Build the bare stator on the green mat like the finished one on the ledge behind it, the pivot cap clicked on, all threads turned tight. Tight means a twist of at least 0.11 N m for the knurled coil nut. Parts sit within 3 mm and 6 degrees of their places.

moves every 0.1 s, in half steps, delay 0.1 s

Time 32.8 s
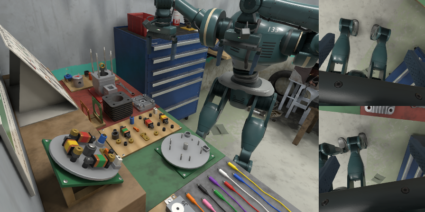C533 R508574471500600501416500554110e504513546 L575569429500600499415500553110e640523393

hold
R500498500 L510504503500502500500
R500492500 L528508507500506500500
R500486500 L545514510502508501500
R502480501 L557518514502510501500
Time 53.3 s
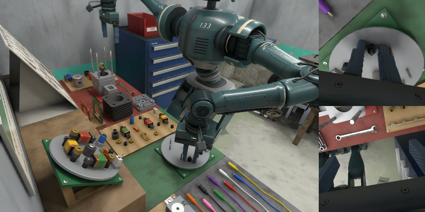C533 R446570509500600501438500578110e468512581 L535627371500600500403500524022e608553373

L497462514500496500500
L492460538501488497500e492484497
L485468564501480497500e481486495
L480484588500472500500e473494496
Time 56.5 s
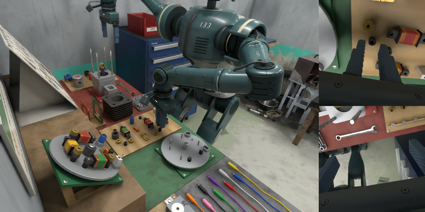C533 R446570509500600501438500578110e467511581 L511624413500600500450500586022e572552373

hold
L500506500
L501512502
L501516502
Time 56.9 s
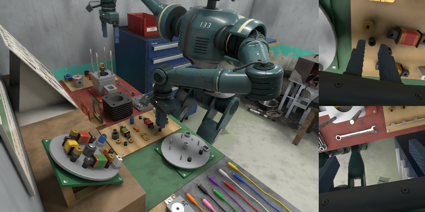C533 R446570509500600501438500578110e467511581 L511626413500600500449500586022e572553373

L500518500
L499520498
L500520500e494504502
L500516500e496502501
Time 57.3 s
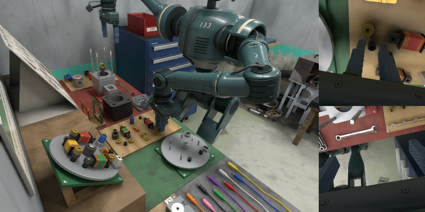C533 R446570509500600501438500578110e467511581 L511630413500600500449500586022e572555374

L500510500e498504501
Le500502500
L500500500
hold
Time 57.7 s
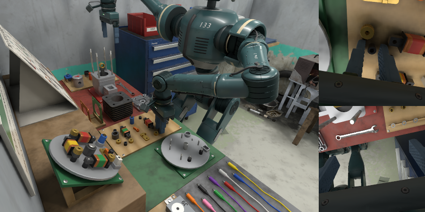C533 R446570509500600501438500578110e467511581 L511631413500600500449500586022e571555374

hold
L500500500500500500478
hold
hold
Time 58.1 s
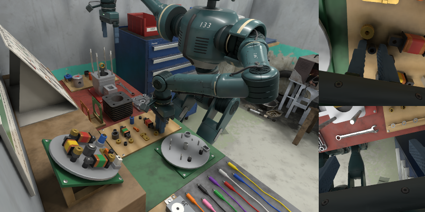C533 R446570509500600501438500578110e467511581 L511631413500600500449500586013e571555374

hold
L500498500
L500482500
L501462497
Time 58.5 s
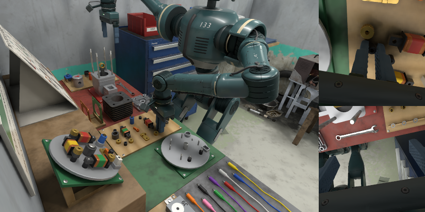C533 R446570509500600501438500578110e467511581 L511631413500600500449500586012e571555374

L504440490
L511426474
L522434448
L534452424500500500500
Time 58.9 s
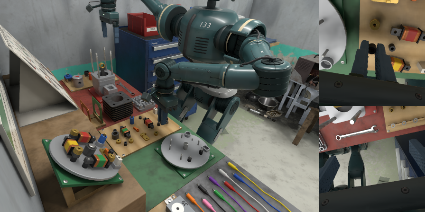C533 R446570509500600501438500578110e467511581 L513617408500600500449500586012e576549373

L541474408
L540490402
L540500402e567494501
L540504406500498500500
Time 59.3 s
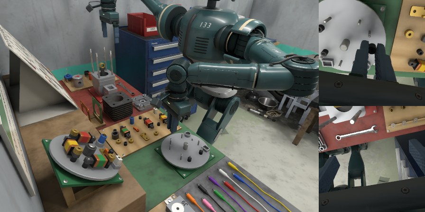C533 R446570509500600500438500578110e467512581 L522612386500600500449500586012e595547371

L534508419
L528516435
L514526464
L504530488
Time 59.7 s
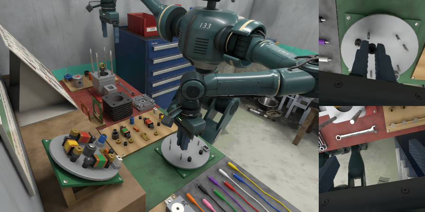C533 R446569509500600501438500578110e468512581 L528616372500600501448500586012e602548372

L500518500
L499506503
hold
hold
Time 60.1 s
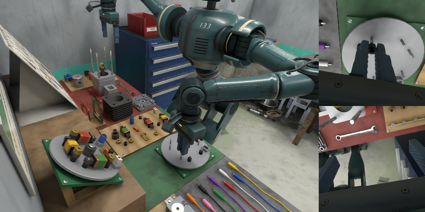C533 R446570509500600501438500578110e468512581 L528618372500600500448500586012e602549372

hold
L499504498
L499508498
L500510500
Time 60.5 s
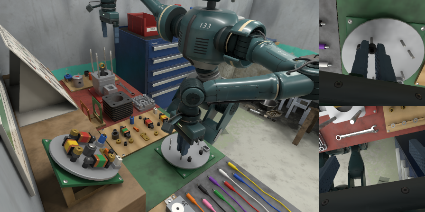C533 R446570509500600501438500578110e468512581 L528619372500600500448500586012e602549372

L500508500
L500508500
L500512500
L500516500
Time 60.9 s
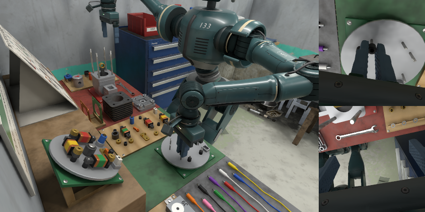C533 R446570509500600501438500578110e468512581 L528621372500600500449500586012e601550372

L500520500
L500522500
L499520498
L499514498
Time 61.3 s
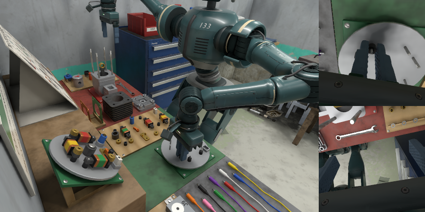C533 R446570509500600501438500578110e468512581 L528625372500600500449500586012e601551372

L500508500
L500504500
hold
hold
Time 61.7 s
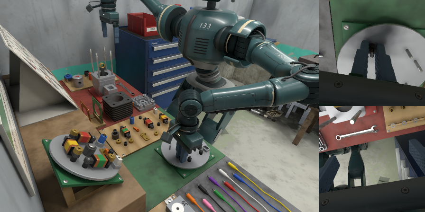C533 R446570509500600501438500578110e468512581 L528627372500600500449500586012e600552372

L500500500500500500510
hold
hold
hold
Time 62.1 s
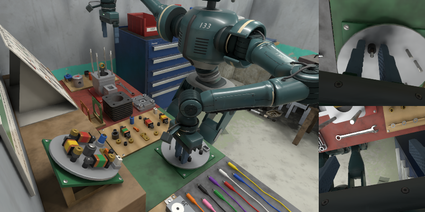C533 R446570509500600501438500578110e468512581 L528627372500600500449500586022e600552372

L500496500
L500480500
L500464504
L490460530
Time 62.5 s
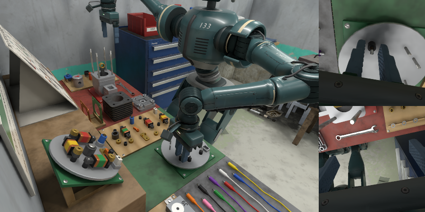C533 R446570509500600501438500578110e468512581 L528623372500600500448500586022e601551372

L478464558
L468478582e460486497
L464492597
L462498604
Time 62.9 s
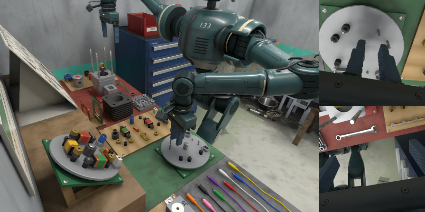C533 R446569509500600501438500578110e467511581 L522617389500600500448500586022e593548371

L462502604
L461502602
L462506599
L467514589500500500500e422504514
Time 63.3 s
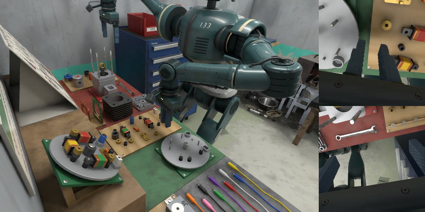C533 R446570509500600501438500578110e467511581 L513618411500600500448500586022e576550373

L475522571e433506516
L485528543
L494530517
L500518504
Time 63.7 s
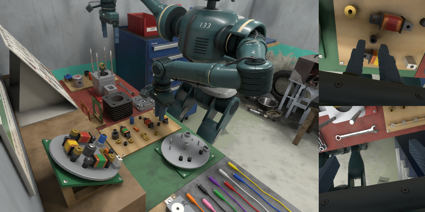C533 R446570509500600501438500578110e467512581 L510624422500600500448500586022e566552375

L500506500
hold
hold
L498506501
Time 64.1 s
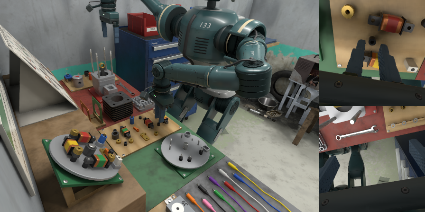C533 R446570509500600501438500578110e468512581 L510624422500600500449500586022e566552375

L498512501500502500500
L498516501
L499518498
L499520498
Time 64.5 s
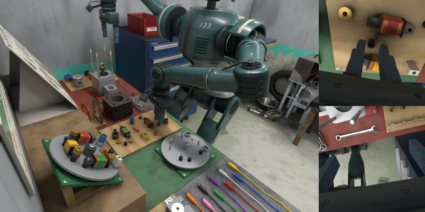C533 R446570509500600501438500578110e467512581 L509628422500600500449500586022e566554375

L500518500
L500514500
L500510500
hold
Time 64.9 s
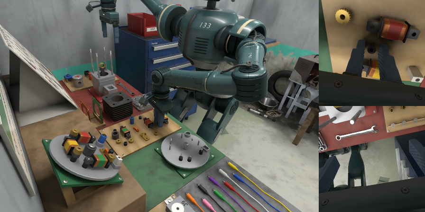C533 R446570509500600501438500578110e467512581 L509631422500600500449500586022e565556376

L500502500
hold
hold
hold
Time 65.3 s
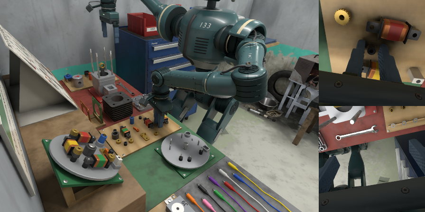C533 R446570509500600501438500578110e467512581 L509631422500600500449500586022e565556376

L500500500500500500478
hold
hold
hold
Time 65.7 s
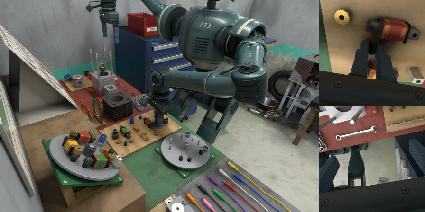C533 R446570509500600501438500578110e467512581 L509631422500600500449500586012e565556376

L500490500
L500474500
L502454495500498500500
L504436488
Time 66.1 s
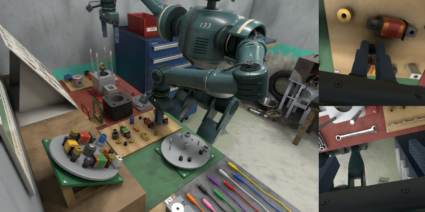C533 R446570509500600501438500578110e467512581 L510626421500600500449500586012e566553375

L508434467500494500500
L517446435500488500500
L524466415500482500500
L525482406500480500500e569486489
